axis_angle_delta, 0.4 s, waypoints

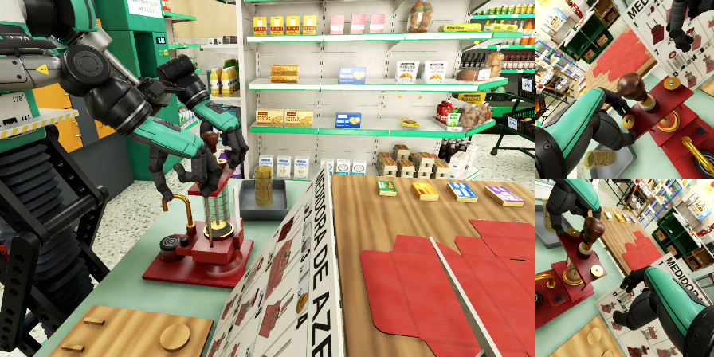R 479 -139 1030, 0 1 -100, 88 48 1, 44, tips 15 17 124, 24 76 125, 6 77 125, -10 40 66, -22 39 60. L 479 59 1007, 0 0 -100, -99 15 0, 40, tips 15 -19 124, 24 -75 125, 7 -74 125, -10 -41 66, -22 -39 59. Camera 691 -558 1255, -16 90 -41, 99 17 -1

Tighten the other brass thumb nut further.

right position: 0.0 -0.1 0.0; gripper: 4.4; thumb: 0.0 0.0 0.0; index: -0.1 0.0 0.0; middle: 0.0 0.0 0.0; ring: 0.0 -0.1 -0.1; little: 0.0 0.0 0.0
left position: -0.2 0.0 0.0; rotation: 0.01 -0.01 1.00 34.4; gripper: 4.0; thumb: 0.0 0.0 0.0; index: 0.0 0.0 0.0; middle: 0.0 0.0 0.0; ring: 0.0 0.0 0.0; little: 0.0 0.0 -0.1
